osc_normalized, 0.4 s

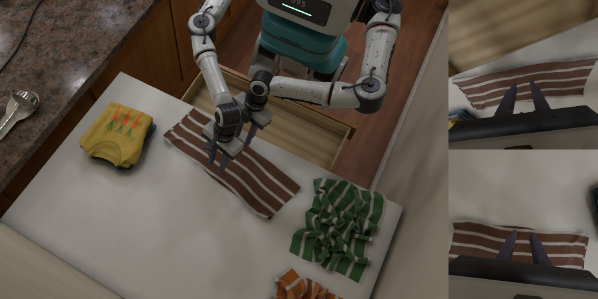R 630 -21 883, 21 -5 -98, -22 -98 0, 36. L 501 7 884, 28 -6 -96, 21 98 0, 36. Base. Camera 1090 274 2121, -38 -22 -90, -49 87 0

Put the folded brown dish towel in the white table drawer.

[0.000, 0.000, 0.000, 0.000, 0.000, 0.000, 0.44, 0.000, 0.000, 0.000, 0.000, 0.000, 0.000, 0.44, -0.022, 0.000, 0.000]
